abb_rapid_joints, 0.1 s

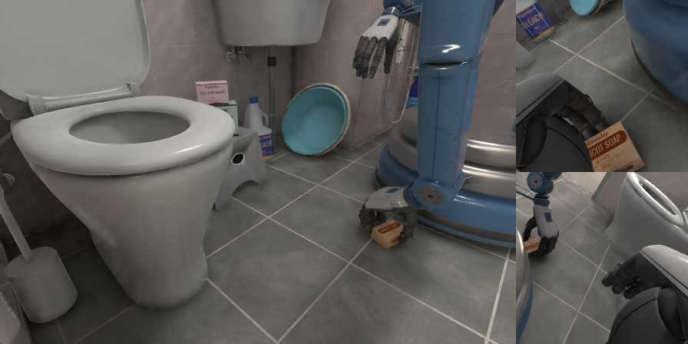R joints 18 30 -56 127 48 -75 -22, 375 40 428, -1 1 -100, 0 100 1, 136, tips 21 -16 175, 30 148 177, 6 149 178, -18 150 173, -40 147 146. L joints -5 59 -90 80 -94 -36 159, 109 408 29, -5 -16 -99, -94 34 0, 56, tips 22 -26 177, 30 -103 178, 5 -102 178, -18 -101 173, -39 -100 155. Torso joints 51. Camera -80 1160 574, 63 -63 -45, -71 -70 -2
T_ROB_R: MoveAbsJ [18.2,30.0,-55.5,127.3,48.4,-74.6,-22.3], vmax, fine, tool0;
T_ROB_R: g_MoveTo 136.3;
T_ROB_R: Set_thumb [21.3,-15.5,175.3];
T_ROB_R: Set_index [29.9,148.5,177.0];
T_ROB_R: Set_middle [5.7,149.2,177.9];
T_ROB_R: Set_ring [-17.8,149.7,172.7];
T_ROB_R: Set_little [-39.9,147.1,145.8];
T_ROB_L: MoveAbsJ [-4.6,58.8,-90.3,80.4,-93.6,-36.0,159.1], vmax, fine, tool0;
T_ROB_L: g_MoveTo 55.5;
T_ROB_L: Set_thumb [22.2,-25.5,176.7];
T_ROB_L: Set_index [30.1,-102.7,178.4];
T_ROB_L: Set_middle [5.4,-102.0,177.9];
T_ROB_L: Set_ring [-18.2,-101.4,172.9];
T_ROB_L: Set_little [-38.7,-100.0,155.5];
Set_torso [51.0];

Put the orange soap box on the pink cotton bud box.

T_ROB_R: MoveAbsJ [18.2,30.0,-55.5,127.4,48.4,-74.7,-22.2], vmax, fine, tool0;
T_ROB_R: Set_thumb [21.2,-15.5,175.3];
T_ROB_R: Set_index [29.9,148.4,177.0];
T_ROB_R: Set_middle [5.6,149.1,178.0];
T_ROB_L: MoveAbsJ [-8.8,58.8,-84.0,80.5,-96.4,-33.9,159.4], vmax, fine, tool0;
T_ROB_L: g_MoveTo 41.0;
T_ROB_L: Set_thumb [22.5,-35.7,174.6];
T_ROB_L: Set_index [30.1,-97.8,177.8];
T_ROB_L: Set_middle [5.5,-98.2,176.8];
T_ROB_L: Set_ring [-18.1,-100.1,172.7];
T_ROB_L: Set_little [-38.7,-100.6,155.4];
